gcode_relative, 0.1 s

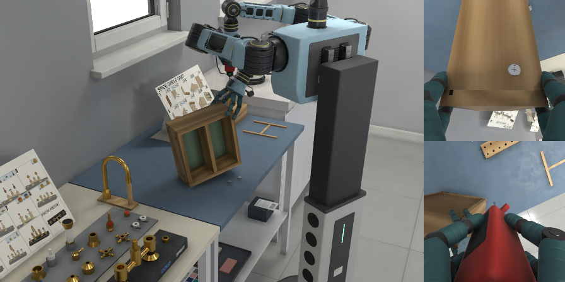R 490 32 1262, 0 0 -100, 2 -100 0, 21, tips 19 -19 130, 19 19 130, -19 16 130, -19 -16 130. L 395 135 1104, 7 58 -81, -99 11 0, 105, tips 19 60 132, 19 -61 132, -19 -61 132, -19 60 132. Base. Camera -1126 1263 1869, 74 -52 -43, -58 -82 0

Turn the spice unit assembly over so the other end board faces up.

T1 G91 G1 X0.0 Y-0.4 Z0.0 A0.0 B0.0 C0.0 S6.5
T2 G91 G1 X-1.0 Y-5.2 Z-3.0 A0.7 B0.0 C0.0 S90.1
